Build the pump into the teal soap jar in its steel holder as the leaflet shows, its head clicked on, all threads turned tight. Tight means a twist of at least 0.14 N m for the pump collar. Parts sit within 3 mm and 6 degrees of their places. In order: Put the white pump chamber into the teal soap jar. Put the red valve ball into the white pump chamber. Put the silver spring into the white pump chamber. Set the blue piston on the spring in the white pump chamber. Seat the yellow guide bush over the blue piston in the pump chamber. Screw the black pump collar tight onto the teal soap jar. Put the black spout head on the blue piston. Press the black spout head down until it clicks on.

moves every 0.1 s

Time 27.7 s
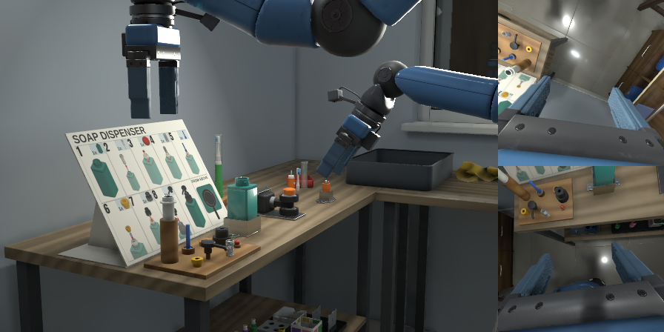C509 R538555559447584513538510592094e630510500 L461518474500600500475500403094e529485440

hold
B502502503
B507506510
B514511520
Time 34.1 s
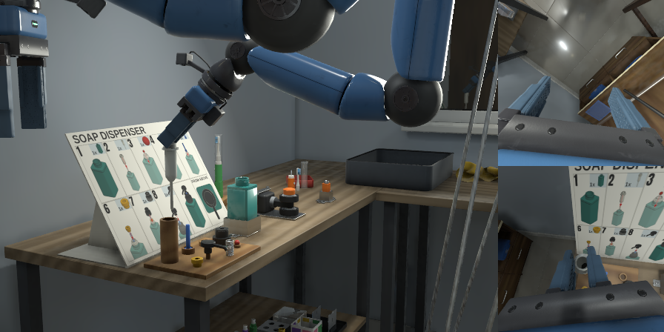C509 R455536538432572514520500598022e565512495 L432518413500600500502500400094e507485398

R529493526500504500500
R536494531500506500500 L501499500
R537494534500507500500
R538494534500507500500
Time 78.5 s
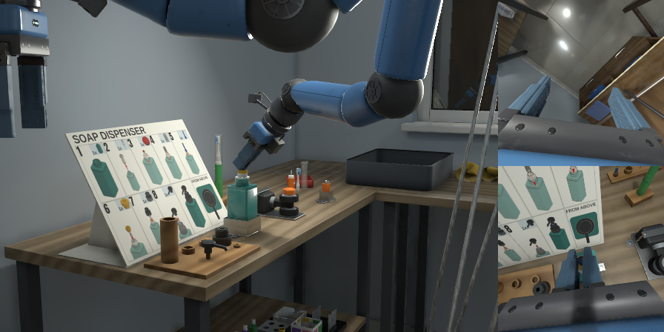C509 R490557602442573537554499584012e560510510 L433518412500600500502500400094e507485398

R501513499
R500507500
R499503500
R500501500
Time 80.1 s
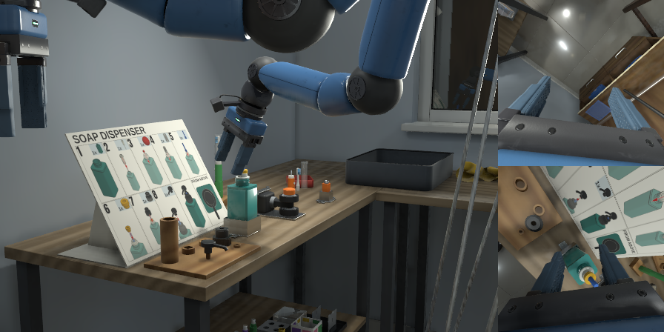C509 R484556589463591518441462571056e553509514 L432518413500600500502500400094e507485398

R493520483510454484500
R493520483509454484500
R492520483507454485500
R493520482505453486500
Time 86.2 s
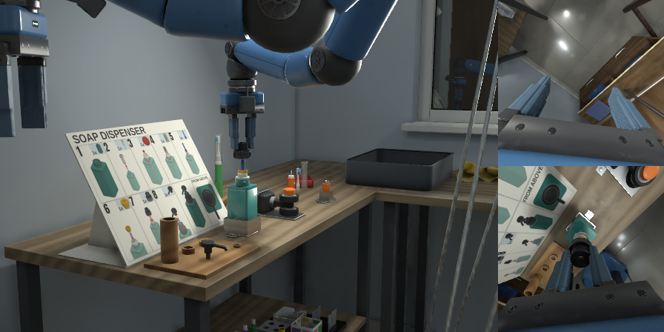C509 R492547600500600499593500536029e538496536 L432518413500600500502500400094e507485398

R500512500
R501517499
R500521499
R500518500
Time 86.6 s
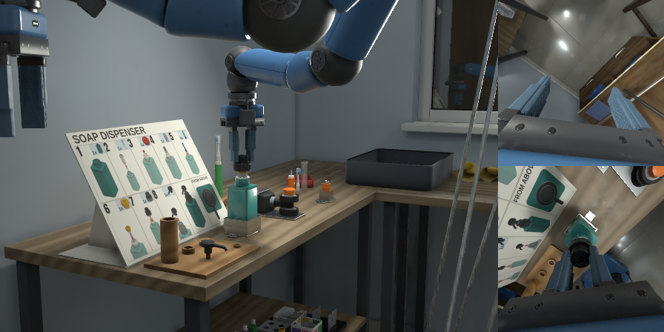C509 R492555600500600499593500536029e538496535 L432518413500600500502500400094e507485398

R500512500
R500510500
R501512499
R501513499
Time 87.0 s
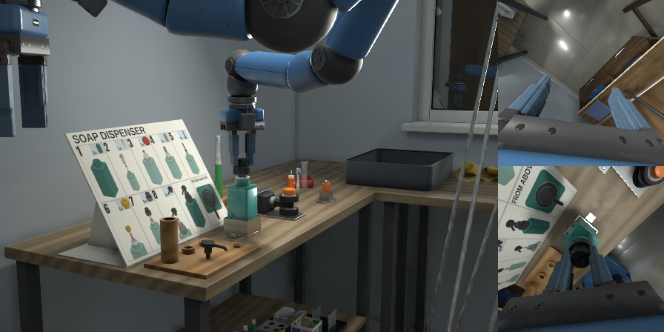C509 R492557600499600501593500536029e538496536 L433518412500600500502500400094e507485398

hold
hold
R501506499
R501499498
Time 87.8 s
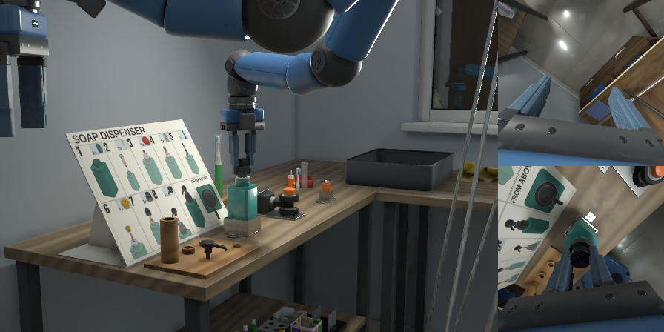C509 R492557600500600500593500536029e538496535 L432518413500600500502500400094e506485398

R501509499
R500512499
hold
hold
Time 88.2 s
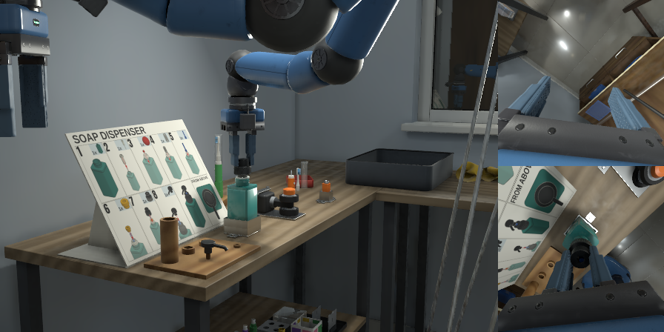C509 R492557600500600501593500536029e538496535 L433518412500600500502500400094e507485398

hold
R500505500
R500499500
R500498501
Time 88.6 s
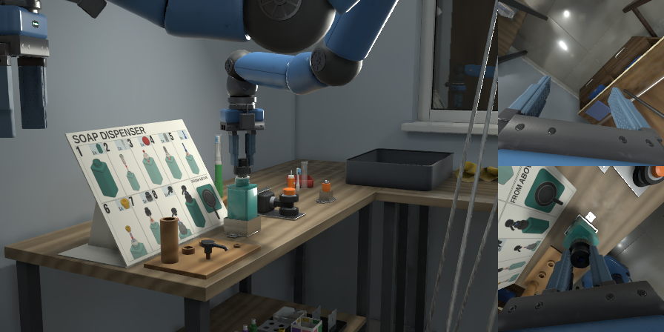C509 R492557600500600500593500536029e538496535 L432518413500600500502500400094e507485398

hold
R501502499
R501505499
R501509499
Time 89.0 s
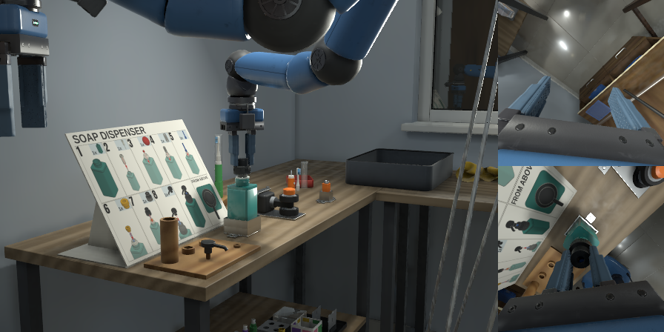C509 R492557601499600500593500536029e538496536 L432518412500600500502500400094e507485398

R500512499
hold
hold
hold
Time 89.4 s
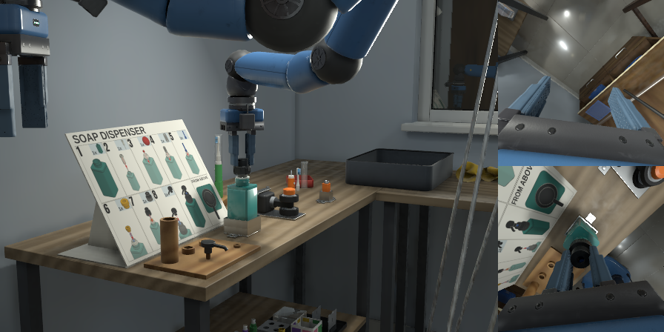C509 R492557601500600501593500536029e538496536 L433518412500600500502500400094e507485398

R502505499
R502499498
R501498499
hold
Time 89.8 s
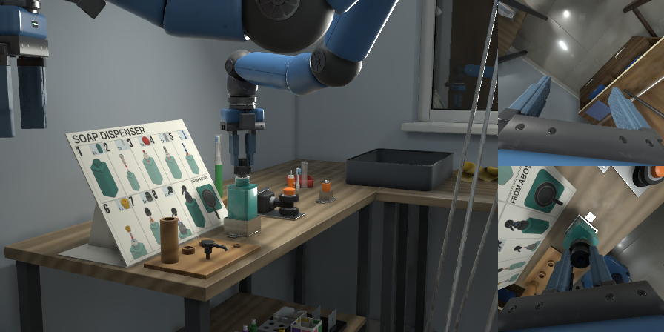C509 R492557601500600499593500536029e539497535 L432518413500600500502500400094e507485398

R501502499
R501505499
R501509499
R501512499
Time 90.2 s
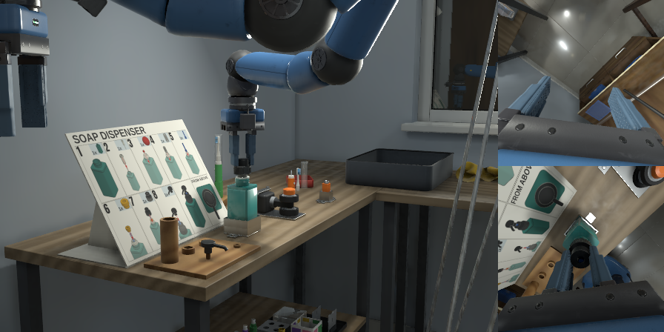C509 R492557600499600500593501536029e538496536 L433518412500600500502500400094e507485398

hold
hold
hold
R500505499
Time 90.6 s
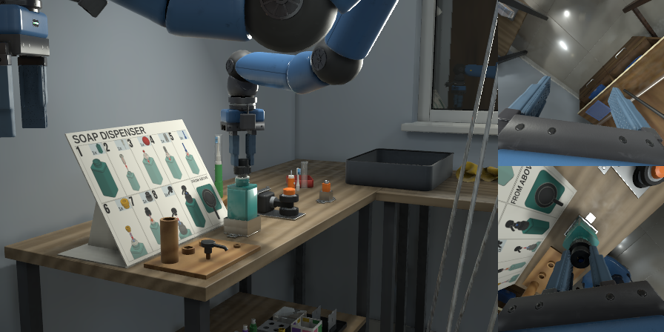C509 R492557600499600500593500536029e538496536 L433518412500600500502500400094e507485398

R499499498
R499498499
hold
R501502499
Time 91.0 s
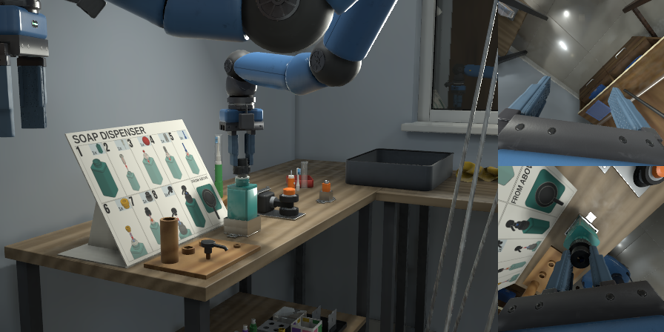C509 R492557600500600500593500536029e538496535 L432518413500600500502500400094e507485398

R501505499
R501509499
R501512499
hold
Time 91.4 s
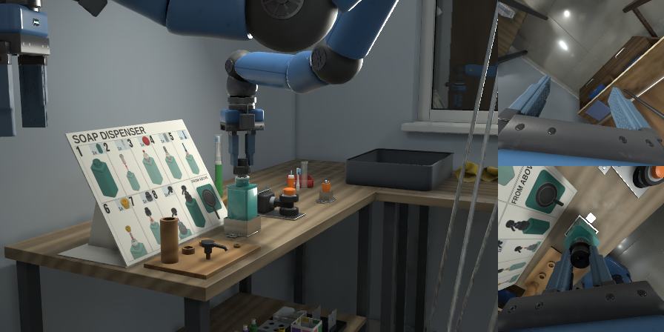C509 R492557600499600501593500536029e538496536 L433518412500600500502500400094e507485398

hold
hold
R502505498
R503499498
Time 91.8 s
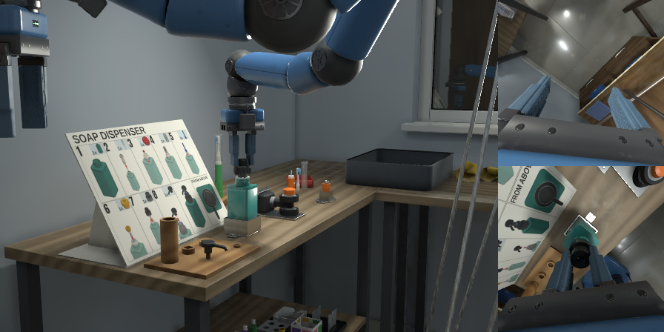C509 R492557600500600500593500536029e538496535 L432518413500600500502500400094e507485398

R502498499
R501499500
R501502499
R500505499
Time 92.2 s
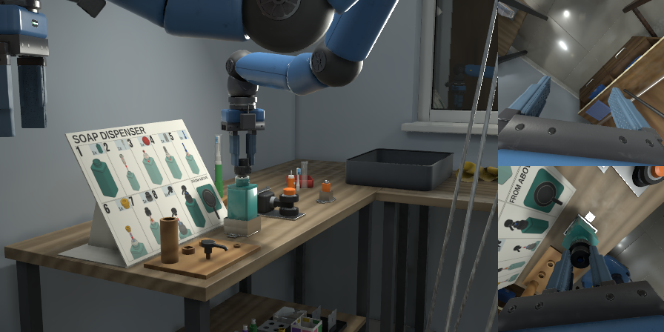C509 R492557600500600500593500536029e539497535 L432518413500600500502500400094e507485398

R500509499
R501511499
R501512499
hold
hold
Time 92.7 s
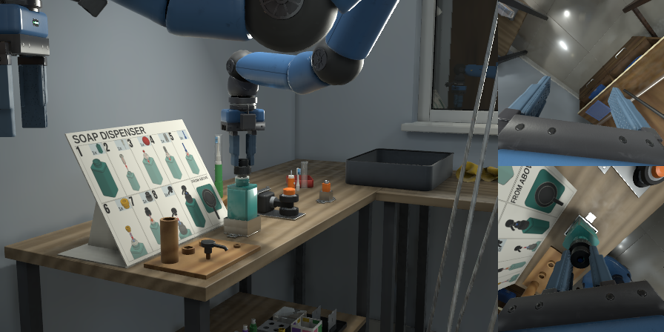C509 R492557600499600500593501536029e539496535 L433518412500600500502500400094e507485398

R500505499
R499499500
R498498501
hold
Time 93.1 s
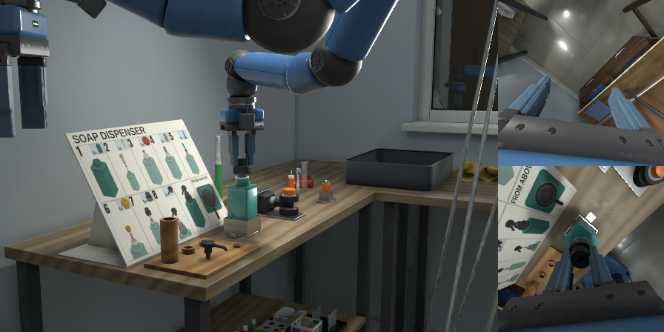C509 R492557601500600500593500536029e538496535 L432518413500600500502500400094e507485398

R500502499
R501505499
R501508499
R501511499
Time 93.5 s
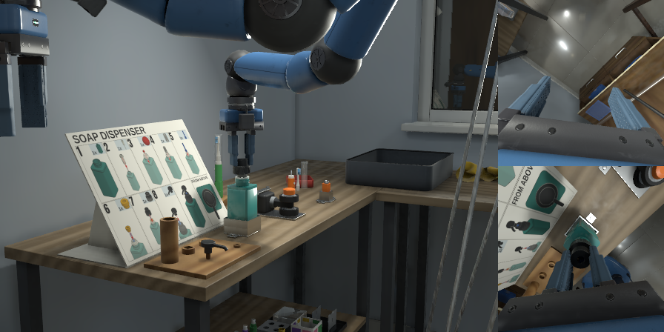C509 R492557601500600500593500536029e538496536 L433518412500600500502500400094e507485398

R501512499
hold
hold
R502505499
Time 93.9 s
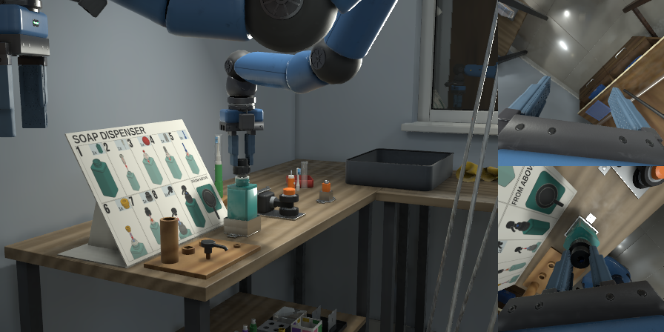C509 R492557601500600501593500536029e538496536 L433518412500600500502500400094e507485398

R502499499
R502498500
R501499500
R501502499
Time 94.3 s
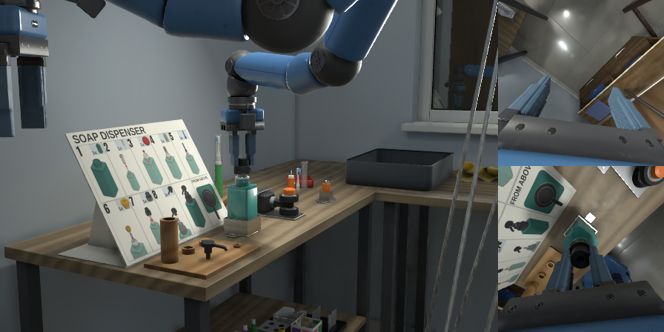C509 R492557601500600500593500536029e538496536 L432518413500600500502500400094e507485398

R501505499
R501508499
R501511499
R501512499
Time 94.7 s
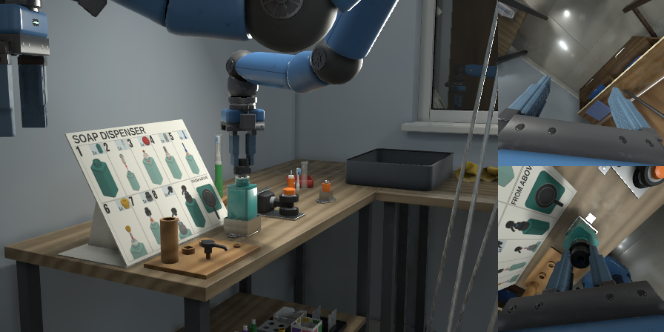C509 R492557601499600500593501536029e538496536 L433518412500600500502500400094e507485398

R501512499
hold
hold
R501505497
R500500496
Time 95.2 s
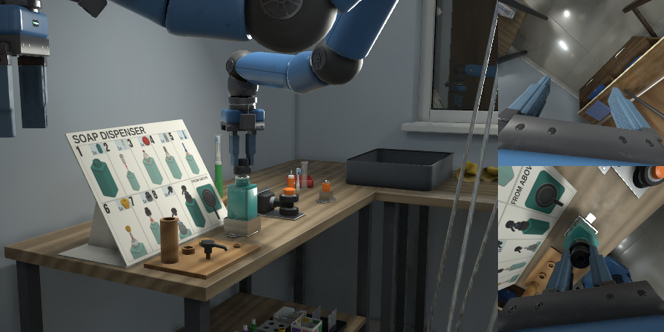C509 R492557601499600500593501536029e538496535 L433518412500600500502500400094e507485398

R499499497
hold
R501502499
R501505499
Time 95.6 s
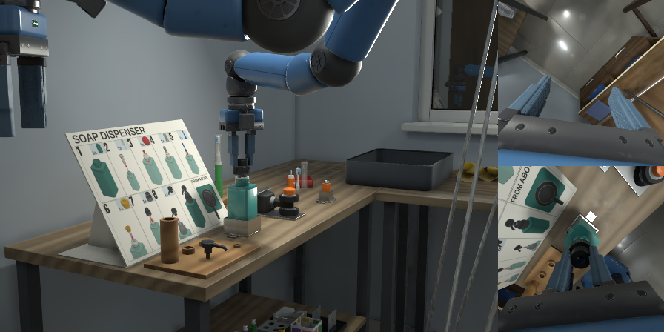C509 R492557600500600500593500536029e538496535 L432518413500600500502500400094e507485398

R501508499
R501511499
R501512499
hold
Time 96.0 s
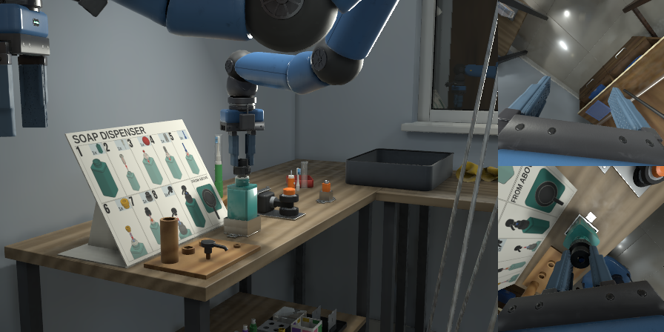C509 R492557600500600501593500536029e538496535 L433518412500600500502500400094e507485398

hold
R501505499
R502499499
R501498500
R500499500
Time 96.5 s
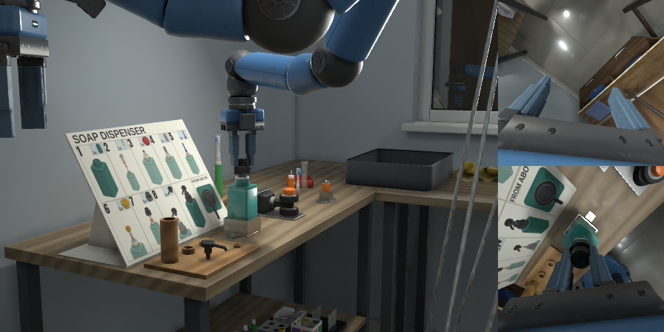C509 R492557600500600500593500536029e539497535 L432518413500600500502500400094e507485398

R501502499
R501505499
R501508499
R501511499
